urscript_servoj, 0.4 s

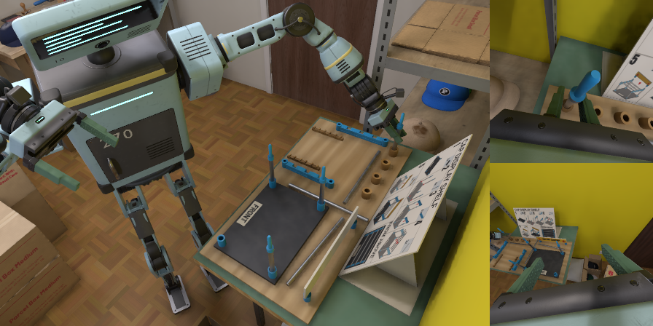R joints 105 38 -43 118 -99 87 31, 447 -100 510, 61 56 -57, 70 -71 5, 110. L joints -20 110 -27 75 -110 -8 61, 401 785 97, 64 32 -70, 45 -90 0, 27. Torso joints 494. Base. Camera 1010 -37 937, -66 27 -70, 47 88 -10
servoj([1.8320, 0.6640, -0.7484, 2.0520, -1.7336, 1.5225, 0.5428]) # right
rq_move(0) # right
servoj([-0.3547, 1.9227, -0.4769, 1.3017, -1.9202, -0.1372, 1.0659]) # left
rq_move(194) # left
set_torso([0.494])
set_base([0.000, 0.000, 0.0000])

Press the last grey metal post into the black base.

rq_move(255) # left
